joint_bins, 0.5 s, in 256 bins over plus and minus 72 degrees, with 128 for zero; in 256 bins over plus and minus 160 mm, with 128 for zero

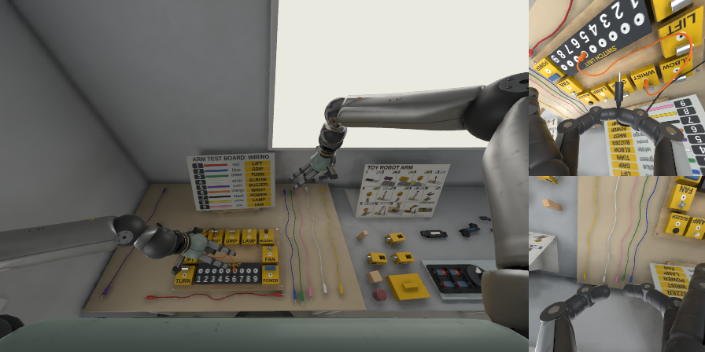R joints 107 28 -126 86 -63 16 42, 596 -213 287, 0 0 -100, -25 97 0, 16, tips 0 -18 129, 23 103 129, 0 16 130, -23 103 129. L joints 60 71 -101 133 -35 -35 5, 374 201 178, 31 -29 -90, 56 83 -8, 0, tips 0 8 130, 23 -103 128, 0 -5 132, -23 -103 128. Torso joints 878. Base. Head 0 49. Camera 133 1 842, 66 0 -75, 0 -100 0

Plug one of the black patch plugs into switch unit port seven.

128 128 128 128 128 128 128 33 128 128 128 128 128 128 128 128 128 128 128 128 104 100 117 121 182 101 91 0 128 128 128 128 128 128 128 128 128 128 128 128 129 128 128 128 128 128
